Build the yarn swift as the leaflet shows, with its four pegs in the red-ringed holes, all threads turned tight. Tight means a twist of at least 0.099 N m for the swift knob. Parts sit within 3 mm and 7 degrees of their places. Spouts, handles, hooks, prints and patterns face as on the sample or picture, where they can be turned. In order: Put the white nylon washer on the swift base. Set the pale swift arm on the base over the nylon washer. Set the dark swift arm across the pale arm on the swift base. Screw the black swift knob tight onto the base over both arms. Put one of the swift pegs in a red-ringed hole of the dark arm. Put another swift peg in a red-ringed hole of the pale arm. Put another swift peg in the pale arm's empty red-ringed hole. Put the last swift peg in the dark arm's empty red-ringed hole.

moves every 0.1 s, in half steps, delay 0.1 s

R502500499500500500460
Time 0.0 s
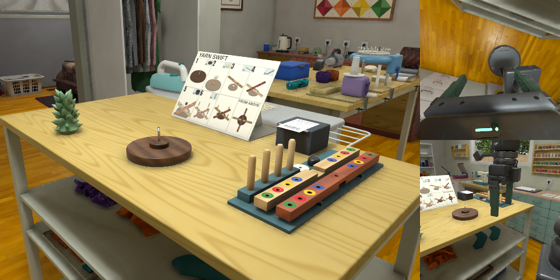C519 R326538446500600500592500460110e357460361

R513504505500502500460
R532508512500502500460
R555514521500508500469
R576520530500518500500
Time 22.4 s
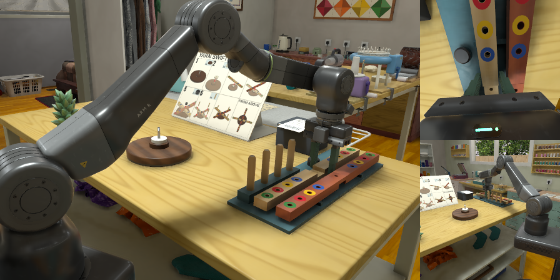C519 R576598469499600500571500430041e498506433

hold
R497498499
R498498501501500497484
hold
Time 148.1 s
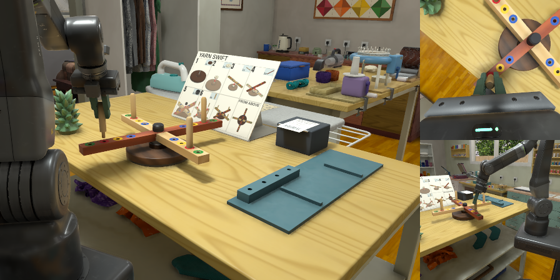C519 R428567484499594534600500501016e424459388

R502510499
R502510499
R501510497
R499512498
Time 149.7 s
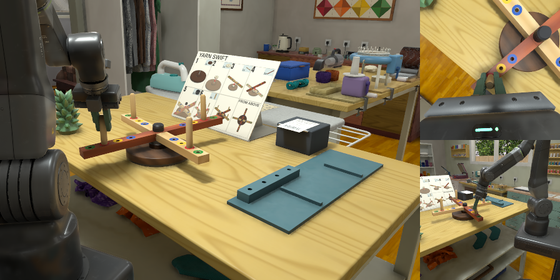C519 R428576484500594534600500501016e423460395

R502500499
hold
hold
R500502500
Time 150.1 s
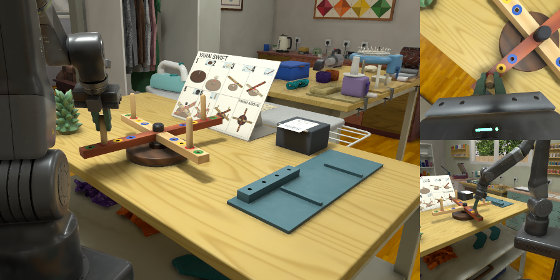C519 R428576484499594534600500501016e423460395

hold
hold
R502496499
R502490499500500500520
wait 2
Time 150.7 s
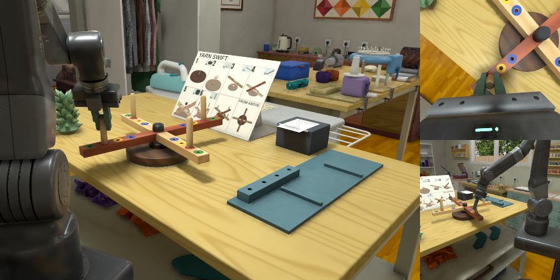C519 R428575484499594534600501501016e423460394

hold
hold
hold
hold
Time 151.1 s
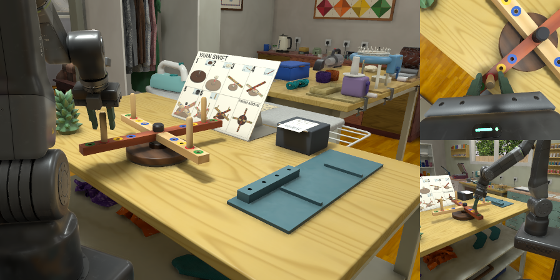C519 R428575484499594534600500501036e423460394

R500476491
R501452487
R501426488
R499412494
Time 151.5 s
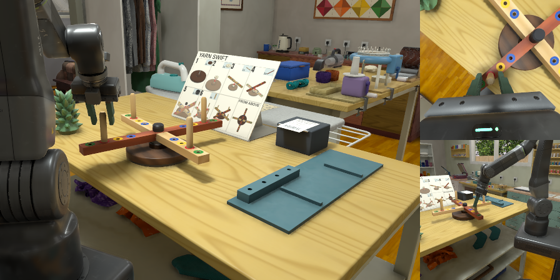C519 R428570483499594534600500501036e424459388

R499412494
R498426490
R499460472
R501496458
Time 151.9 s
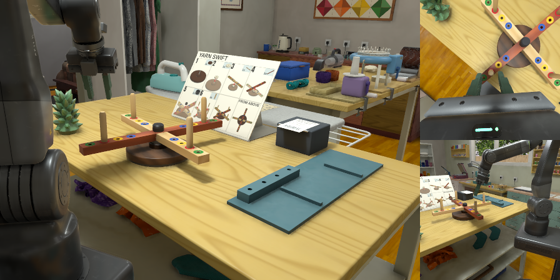C519 R428551481499594534600500501036e426459376

R502522464
R503532481
R502522495
R500508500
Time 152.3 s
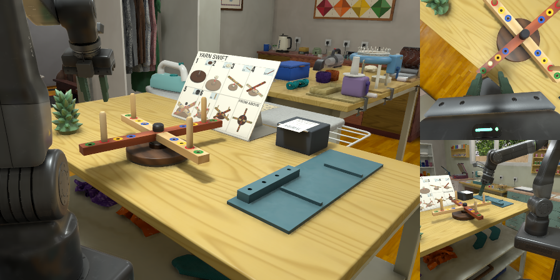C519 R428554474499594534600500501036e427460370

hold
hold
hold
hold
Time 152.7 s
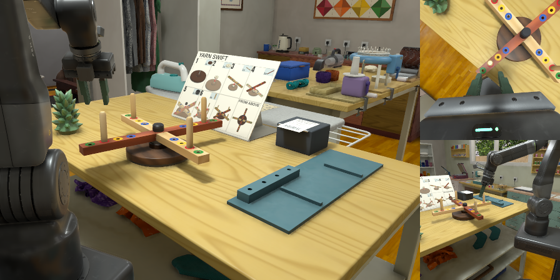C519 R428555474499594534600500501036e427460371

hold
hold
hold
hold
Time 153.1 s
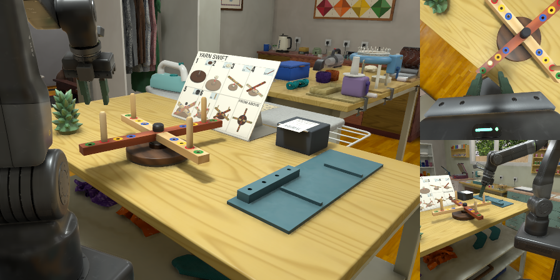C519 R428555474499594534600500501036e427460371

hold
hold
hold
hold
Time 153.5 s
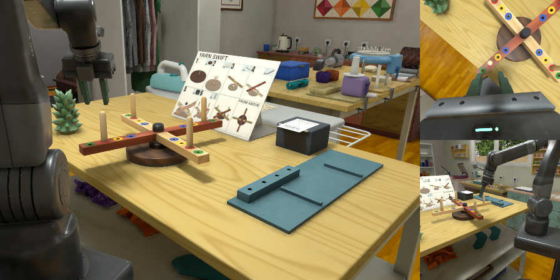C519 R428555474499594534600500501036e427460371

done
